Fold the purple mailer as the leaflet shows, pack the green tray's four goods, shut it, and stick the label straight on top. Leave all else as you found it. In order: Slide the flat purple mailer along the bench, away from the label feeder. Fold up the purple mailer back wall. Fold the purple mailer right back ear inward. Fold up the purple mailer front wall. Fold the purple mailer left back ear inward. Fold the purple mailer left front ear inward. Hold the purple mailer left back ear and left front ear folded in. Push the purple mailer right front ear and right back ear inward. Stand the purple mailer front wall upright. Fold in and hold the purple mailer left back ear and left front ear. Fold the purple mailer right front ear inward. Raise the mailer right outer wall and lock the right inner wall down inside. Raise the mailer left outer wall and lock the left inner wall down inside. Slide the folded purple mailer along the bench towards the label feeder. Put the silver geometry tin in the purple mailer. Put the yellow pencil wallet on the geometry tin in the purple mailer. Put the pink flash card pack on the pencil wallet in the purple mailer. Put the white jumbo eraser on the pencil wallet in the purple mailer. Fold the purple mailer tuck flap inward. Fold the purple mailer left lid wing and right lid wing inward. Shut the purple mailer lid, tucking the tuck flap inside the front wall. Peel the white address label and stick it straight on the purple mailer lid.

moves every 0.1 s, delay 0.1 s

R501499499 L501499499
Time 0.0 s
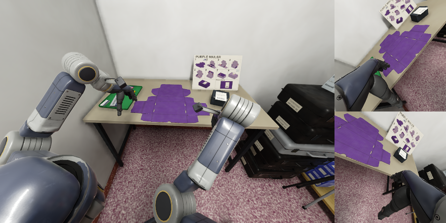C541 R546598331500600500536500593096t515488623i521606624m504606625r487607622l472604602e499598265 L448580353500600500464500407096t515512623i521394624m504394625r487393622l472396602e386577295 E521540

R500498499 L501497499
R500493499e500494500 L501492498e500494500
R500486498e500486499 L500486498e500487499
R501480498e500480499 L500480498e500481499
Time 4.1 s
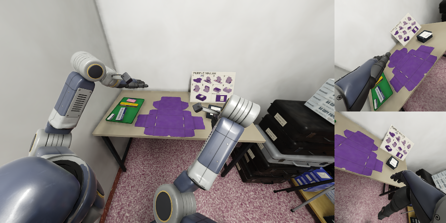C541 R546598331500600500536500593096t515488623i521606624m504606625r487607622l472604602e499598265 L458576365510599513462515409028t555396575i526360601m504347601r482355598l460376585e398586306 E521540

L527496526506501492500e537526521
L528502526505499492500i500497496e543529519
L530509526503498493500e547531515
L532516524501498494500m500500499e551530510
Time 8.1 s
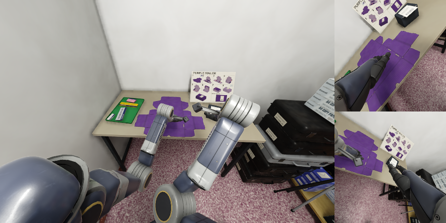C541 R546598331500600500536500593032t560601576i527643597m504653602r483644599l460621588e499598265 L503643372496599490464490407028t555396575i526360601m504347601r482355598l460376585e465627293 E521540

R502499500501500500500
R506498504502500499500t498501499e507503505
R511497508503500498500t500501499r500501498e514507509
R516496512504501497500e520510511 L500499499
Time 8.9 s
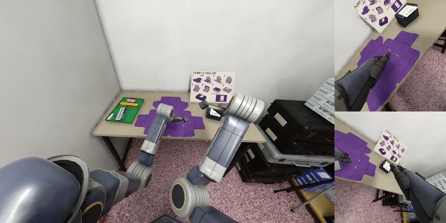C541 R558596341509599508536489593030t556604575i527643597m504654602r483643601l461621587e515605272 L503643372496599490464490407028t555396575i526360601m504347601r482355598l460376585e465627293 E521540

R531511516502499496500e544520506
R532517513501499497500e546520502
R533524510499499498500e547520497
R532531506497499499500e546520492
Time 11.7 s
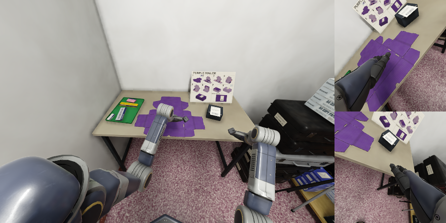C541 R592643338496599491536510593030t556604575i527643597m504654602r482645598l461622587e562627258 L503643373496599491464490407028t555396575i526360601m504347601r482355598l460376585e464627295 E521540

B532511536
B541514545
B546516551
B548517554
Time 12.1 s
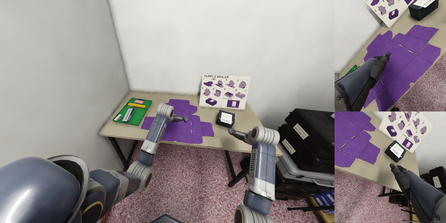C541 R592643338496599491536510593030t556604575i527643597m504654602r482645598l461622587e561627261 L503643373496599490464490407028t555396575i526360601m504347601r482355598l460376585e463627296 E521540

B546517553
B542515548
B536513540
B527509530
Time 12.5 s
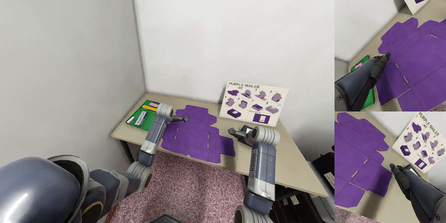C541 R592643337496599490536511593030t556604575i527643597m504654602r482645598l461622587e561627257 L503643372496599490464489407028t555396575i526360601m504347601r482355598l460376585e464627294 E521540

B516506519
hold
hold
R501499497
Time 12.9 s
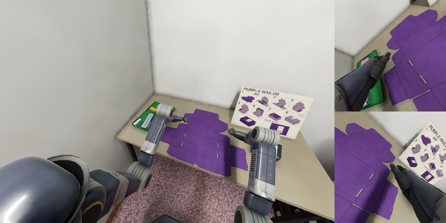C541 R592643337497599490536511593030t556604575i527643597m504654602r482645598l461622587e562627254 L503643371496599490464489407028t555396575i526360601m504347601r482355598l460376585e465627291 E521540

hold
hold
hold
hold
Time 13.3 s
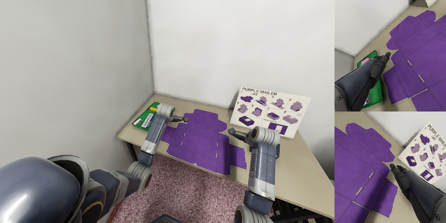C541 R592643338496599490536510593030t556604575i527643597m504654602r482645598l461622587e562627256 L503643372496599490464489407028t555396575i526360601m504347601r482355598l460376585e464627293 E521540

hold
hold
hold
E496502
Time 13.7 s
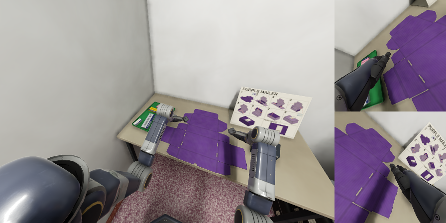C541 R592643338496599490536510593030t556604575i527643597m504654602r482645598l461622587e562627256 L503643372496599490464490407028t555396575i526360601m504347601r482355598l460376585e464627293 E521540

E476513
E448528
E426541
E424542
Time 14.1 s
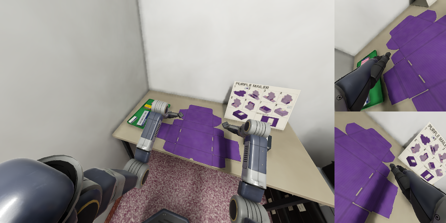C545 R578642350498599490524510596030t556604575i527643597m504654602r482645598l461622587e558626264 L485641373497599490476490403028t555396575i526360601m504347601r482355598l460376585e456626290 E514544

E444531
hold
hold
hold
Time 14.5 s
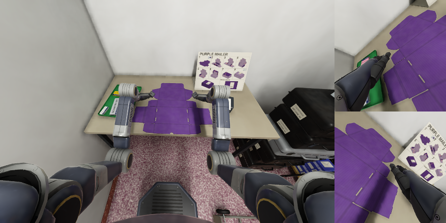C552 R547639368500599490501510599030t556604575i527643597m504654602r482645598l461622587e548623280 L452639369500599490499490401028t555396575i526360601m504347601r482355598l460376585e443623281 E500552

hold
hold
hold
R500521499 L500521499
R501542498 L501542500
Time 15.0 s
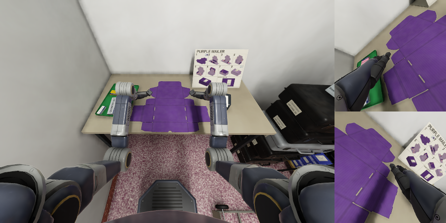C552 R546639368500600490500510600030t556604575i527643597m504654602r482645598l461622587e547624279 L451639369500599490500490401028t555396575i526360601m504347601r482355598l460376585e443624279 E500552

R501551497 L501552500m500500501
R502548498500501500500 L501548500
R501536499 L501536499501501500500
R500521499 L500521499
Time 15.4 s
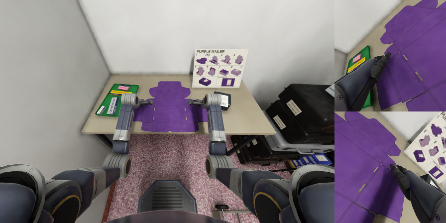C552 R547661368500599489501511599030t556604575i527643597m504654602r482645598l461622587e547627272 L451661369500599489500489401028t555396575i526360601m504346602r482355598l460376585e443627273 E500552

R500510499 L500511499
R500506499 L500506499
R500503499 L500503499m500499498
Rm500499501 Li501497496
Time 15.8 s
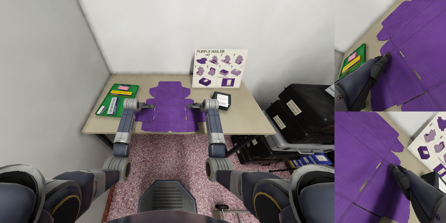C552 R547665368500599490501510599030t556604575i527643597m504654601r482645598l461622587e547628272 L451665369500600491499491400029t555396575i526359600m504346602r482355598l460376585e443628272 E500552

L500502499i501497495m500500499
Li501497495m500501501
Li501497495
R498500496 L501500496i501497495
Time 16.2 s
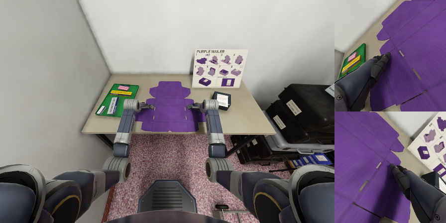C552 R547665368500600490501510599030t556604575i527643597m504654601r482645598l461622587e547628271 L451665369500600491499491400029t555396575i526358599m504346600r482355598l460376585e443628272 E500552

R496500492m501498502 L503500492i501498495m501502502
R496500481 L503500481i501498495
R498500470m501497504 L502499469i500500498m501502503
R499500463 L500499463i500500501
